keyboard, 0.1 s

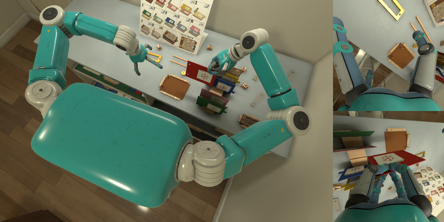R 163 633 420, -48 88 6, -21 -18 96, 1, tips 0 -7 123, 7 0 123, 0 8 123, -8 0 123. L -150 657 505, 14 95 26, 44 -30 85, 124, tips 0 69 123, 96 0 108, 0 -68 123, -96 0 108. Base. Camera 845, -6 94 34, 100 6 0

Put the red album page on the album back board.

R> a14 f1 w6 k6 j3 x1 L> d20 r7 s13 i4 l2
